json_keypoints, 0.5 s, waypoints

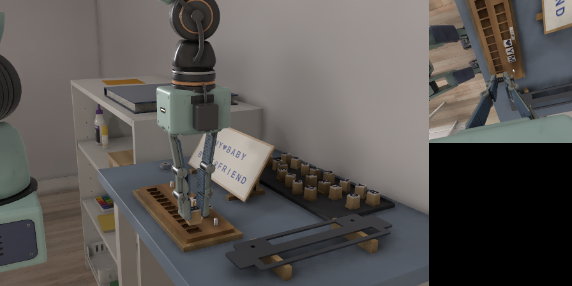R 319 -100 62, -1 1 -100, 100 0 -1, 17. Base. Camera 59 -674 333, 44 86 -26, 89 -46 0
{"arm": {"points": [320.1, -101.1, 182.1, 300.9, -100.2, 62.2, 338.0, -100.3, 62.0]}, "base": [0.0, 0.0, 0.000]}

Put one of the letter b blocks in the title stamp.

{"arm": {"points": [320.3, -101.2, 173.0, 305.1, -100.5, 53.1, 334.5, -100.6, 52.9]}, "base": [-0.1, -0.2, 0.000]}
